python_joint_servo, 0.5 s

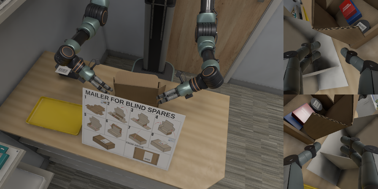R joints 50 7 48 56 -90 -47, 687 -123 156, 15 77 -62, 63 41 66, 40, tips 0 -29 146, 12 28 147, -12 28 147. L joints 44 9 58 56 -90 -41, 678 140 155, 20 -74 -64, -66 38 -65, 42, tips 0 30 145, 12 -29 147, -12 -29 147. Torso joints 741. Base. Camera 1144 133 905, -52 -10 -84, -22 98 1
right.servo_j([0.868, 0.118, 0.846, 0.973, -1.571, -0.820])
right.gripper.move(0.040)
right.move_thumb(0.000, -0.029, 0.146)
right.move_index(0.012, 0.028, 0.147)
right.move_middle(-0.012, 0.028, 0.147)
left.servo_j([0.776, 0.151, 1.017, 0.969, -1.573, -0.713])
left.gripper.move(0.042)
left.move_thumb(0.000, 0.030, 0.145)
left.move_index(0.012, -0.029, 0.147)
left.move_middle(-0.012, -0.029, 0.147)
torso.move(0.741)
base.move(0.000, 0.000, 0.000)

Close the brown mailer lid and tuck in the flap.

right.servo_j([0.829, 0.094, 0.872, 1.035, -1.529, -0.845])
right.gripper.move(0.036)
right.move_thumb(0.000, -0.027, 0.145)
right.move_index(0.012, 0.026, 0.147)
right.move_middle(-0.012, 0.026, 0.147)
left.servo_j([0.659, 0.140, 1.172, 1.025, -1.506, -0.631])
left.gripper.move(0.037)
left.move_thumb(0.000, 0.028, 0.146)
left.move_index(0.012, -0.027, 0.147)
left.move_middle(-0.012, -0.027, 0.147)
base.move(0.000, 0.000, -0.001)
